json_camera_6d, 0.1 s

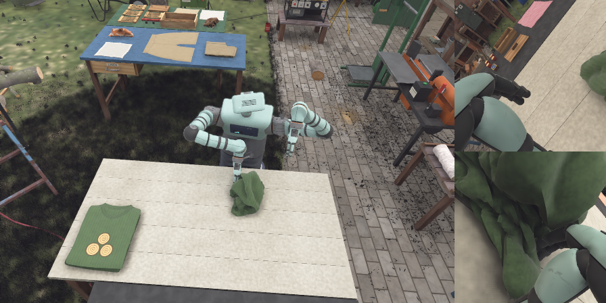R 59 167 1708, -4 69 72, -18 70 -69, 66, tips 12 0 105, 18 79 105, 4 79 105. L 319 -15 1471, -4 68 73, 19 -71 68, 81, tips 13 10 103, 18 -89 104, 3 -90 105. Base. Camera 1372, 4 -68 -73
{"right": {"position": [0.059, 0.167, 1.708], "rotation": [0.983, 0.158, -0.097, -0.181, 0.703, -0.688], "gripper": 0.066, "thumb": [0.012, 0.000, 0.105], "index": [0.018, 0.079, 0.105], "middle": [0.004, 0.079, 0.105]}, "left": {"position": [0.319, -0.015, 1.471], "rotation": [-0.981, -0.169, 0.098, 0.191, -0.711, 0.677], "gripper": 0.081, "thumb": [0.013, 0.010, 0.103], "index": [0.018, -0.089, 0.104], "middle": [0.003, -0.090, 0.105]}, "base": [0.000, 0.000, 0.000]}

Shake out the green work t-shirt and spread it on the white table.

{"right": {"position": [0.059, 0.167, 1.707], "rotation": [0.983, 0.159, -0.096, -0.181, 0.704, -0.687], "gripper": 0.066, "thumb": [0.013, 0.000, 0.105], "index": [0.018, 0.078, 0.105], "middle": [0.003, 0.079, 0.105]}, "left": {"position": [0.319, -0.014, 1.471], "rotation": [-0.981, -0.168, 0.099, 0.191, -0.710, 0.678], "gripper": 0.081, "thumb": [0.013, 0.010, 0.103], "index": [0.018, -0.089, 0.104], "middle": [0.003, -0.090, 0.105]}, "base": [0.000, 0.000, 0.000]}
